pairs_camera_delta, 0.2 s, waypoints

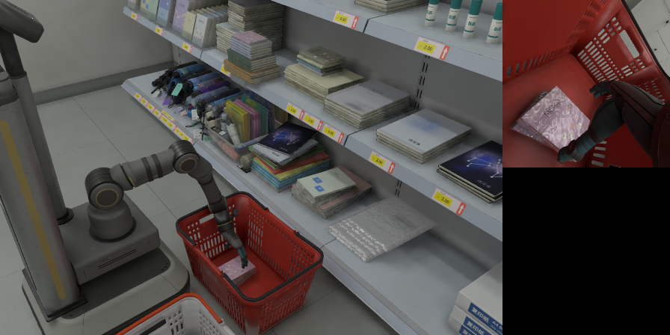R -59 342 1760, -4 85 52, 60 44 -67, 81, tips 13 -20 98, 18 99 98, 3 100 100. Base. Camera 1378, 0 -83 -56

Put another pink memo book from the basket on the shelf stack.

position x=+0 y=+4 z=+3 thumb thumb_x=+0 thumb_y=+1 thumb_z=+0 index index_x=+0 index_y=+0 index_z=+0 middle middle_x=+0 middle_y=-2 middle_z=+1 | base forward=+0 left=+0 turn_left=+0.0
